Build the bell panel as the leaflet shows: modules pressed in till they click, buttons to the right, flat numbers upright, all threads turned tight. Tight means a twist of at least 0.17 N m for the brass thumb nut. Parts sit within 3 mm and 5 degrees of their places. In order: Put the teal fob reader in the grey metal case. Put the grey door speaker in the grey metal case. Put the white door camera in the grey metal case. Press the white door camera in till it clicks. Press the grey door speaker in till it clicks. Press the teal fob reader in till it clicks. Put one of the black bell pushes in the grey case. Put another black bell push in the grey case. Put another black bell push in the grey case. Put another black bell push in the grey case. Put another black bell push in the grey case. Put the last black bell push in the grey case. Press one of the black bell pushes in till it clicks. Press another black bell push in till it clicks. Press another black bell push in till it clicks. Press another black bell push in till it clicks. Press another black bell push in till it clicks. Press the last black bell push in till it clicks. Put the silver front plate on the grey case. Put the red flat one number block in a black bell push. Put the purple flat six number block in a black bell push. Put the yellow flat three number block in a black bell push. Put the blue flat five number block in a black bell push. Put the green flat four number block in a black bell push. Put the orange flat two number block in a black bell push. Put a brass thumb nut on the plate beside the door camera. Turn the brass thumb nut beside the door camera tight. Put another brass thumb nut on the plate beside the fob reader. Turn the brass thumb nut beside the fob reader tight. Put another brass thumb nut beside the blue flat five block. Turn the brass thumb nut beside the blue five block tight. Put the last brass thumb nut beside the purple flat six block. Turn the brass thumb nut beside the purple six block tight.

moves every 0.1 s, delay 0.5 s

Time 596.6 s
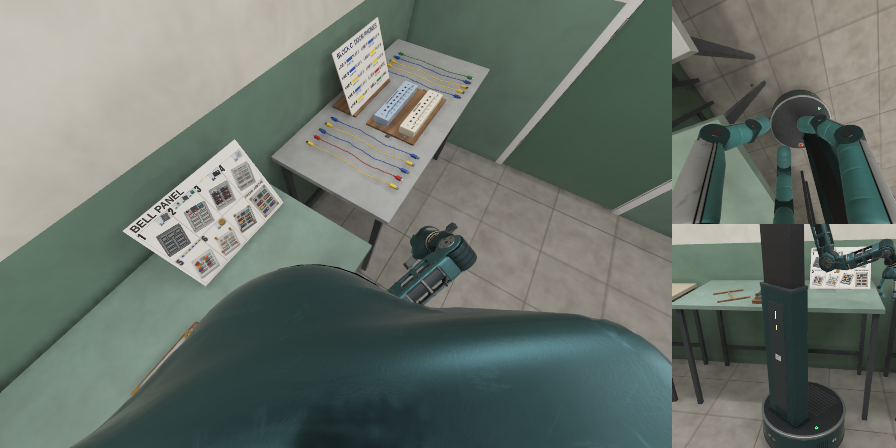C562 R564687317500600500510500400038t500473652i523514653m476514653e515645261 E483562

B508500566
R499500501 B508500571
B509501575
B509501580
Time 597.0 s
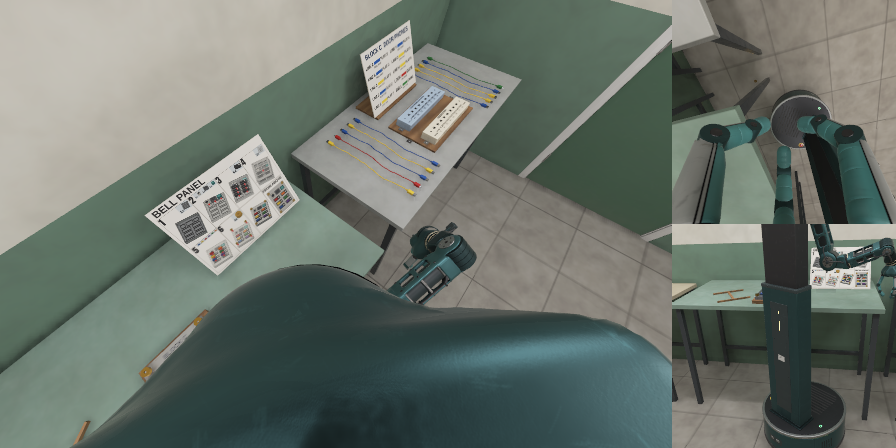C562 R564687317500600500510500400038t500473652i523514653m476514653e516645260 E483562

B510501583
B510501585
B510501586
B510501587
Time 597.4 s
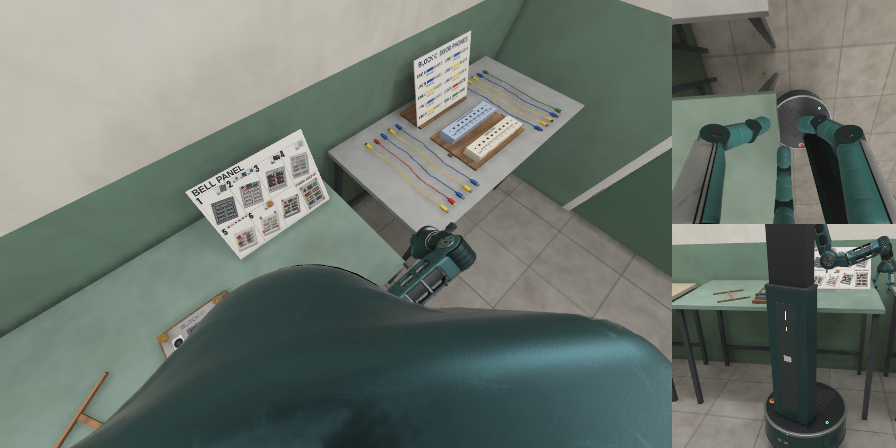C562 R564687317500600500510500400038t500473652i523514653m476514653e516645260 E483562

B510501586
B510501585
B509501583
B509501579
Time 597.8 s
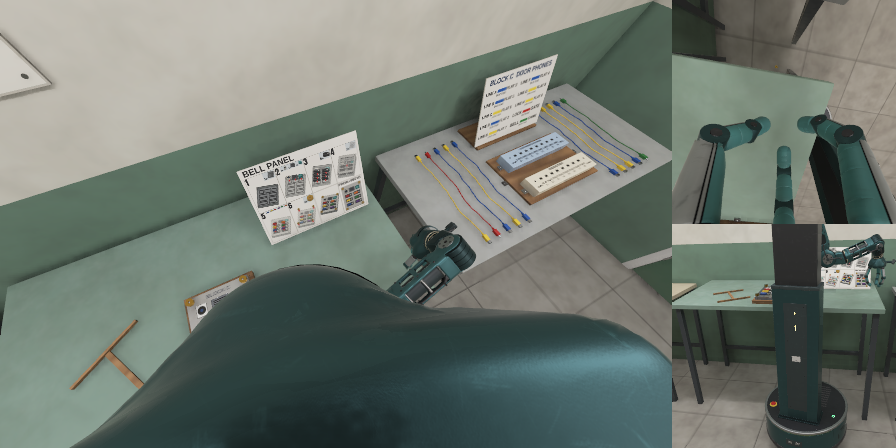C562 R564687317500600500510500400038t500473652i523514653m476514653e516645260 E483562

B508501574
B508501569
B507501563
B507501557
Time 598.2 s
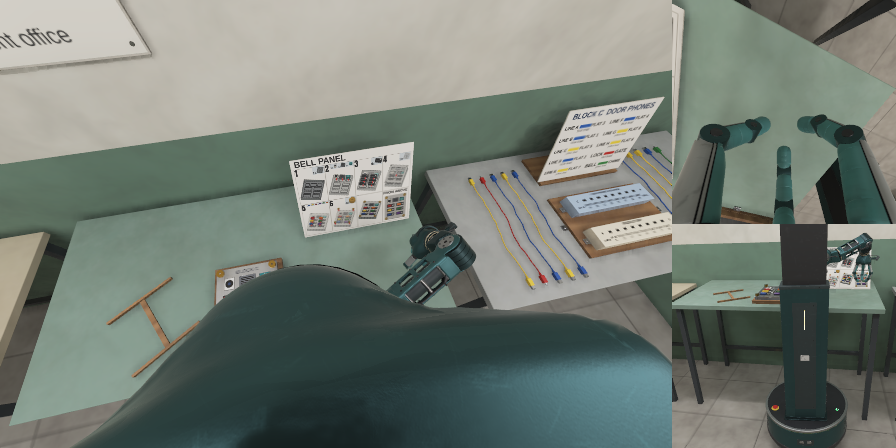C562 R564687317500600500510500400038t500473652i523514653m476514653e516645260 E483562

B506501550
R500500499 B505501542
B504500534
B503500525
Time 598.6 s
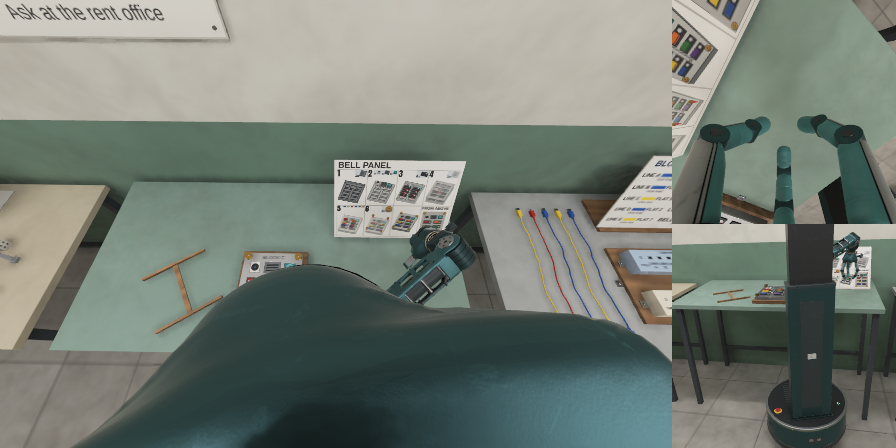C562 R564687317500600500510500400038t500473652i523514653m476514653e516645260 E483562

R501499499 B502500517
B500500508
B495500509
B486500519
